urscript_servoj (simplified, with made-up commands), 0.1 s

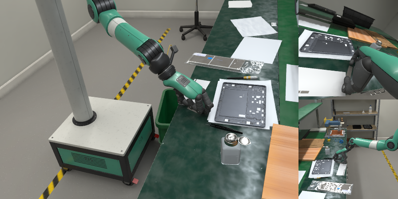R joints 38 23 62 23 -51 -18, 667 -338 2, 10 18 -98, 91 -42 1, 31, tips 24 23 135, 24 94 137, 8 54 93. Camera 848 -1135 633, -34 75 -57, 94 34 -11
servoj([0.6652, 0.4025, 1.0780, 0.3966, -0.8958, -0.3156])
rq_move(189)
set_thumb([0.024, 0.023, 0.135])
set_index([0.024, 0.094, 0.137])
set_middle([0.008, 0.054, 0.093])

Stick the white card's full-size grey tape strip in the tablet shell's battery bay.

servoj([0.6642, 0.3991, 1.0853, 0.3954, -0.8981, -0.3132])
rq_move(188)
set_thumb([0.024, 0.023, 0.136])
set_middle([0.008, 0.055, 0.093])
